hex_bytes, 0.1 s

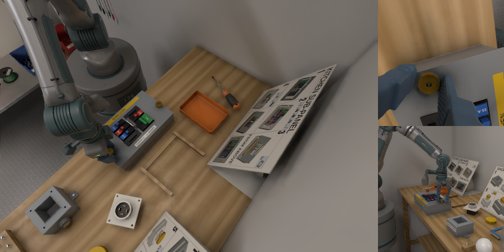R -272 631 242, -3 99 10, -33 -10 94, 33. Base. Camera 713, 0 89 45, 100 1 0

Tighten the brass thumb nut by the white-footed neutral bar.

80D7F58017FD822735FFF800800800
